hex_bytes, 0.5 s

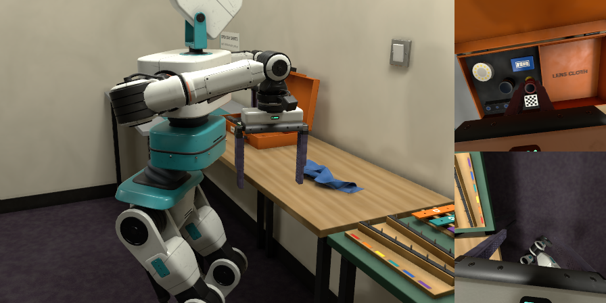R 96 387 1010, 0 100 0, -98 0 -19, 128. L 130 491 2118, -1 100 0, 39 0 -92, 29. Base. Camera 576, 0 30 95, 100 1 0

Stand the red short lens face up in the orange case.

8008008008008008000007FE7F686F800800800D3B800800800
